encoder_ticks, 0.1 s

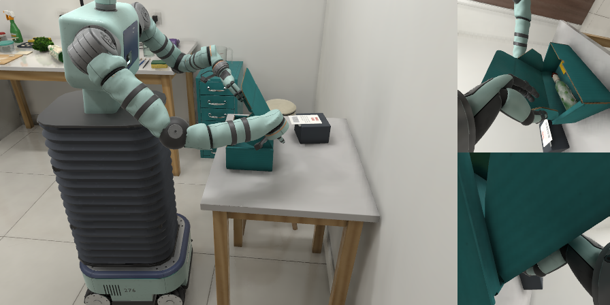R joints 46 23 -18 62 111 -77 -86, 600 -95 824, 45 38 -81, -26 92 29, 32, tips 12 17 105, 17 61 105, 3 61 105. L joints 30 38 -34 125 51 -64 -9, 465 63 904, 61 -7 -79, -17 96 -22, 30, tips 13 -17 104, 18 -59 105, 3 -60 105. Torso joints 240. Base. Camera 445 -1207 1420, -2 86 -51, 100 1 -1
2571,2312,1845,2748,3312,1167,1070,32,12,17,105,17,61,105,3,61,105,2388,2480,1657,3471,2628,1325,1945,30,13,-17,104,18,-59,105,3,-60,105,240,0,0,2048

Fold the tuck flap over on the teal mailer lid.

2572,2311,1845,2748,3311,1168,1069,32,12,17,105,18,61,105,4,61,105,2399,2527,1647,3508,2658,1353,1879,29,13,-18,104,18,-60,106,3,-61,105,240,0,0,2048
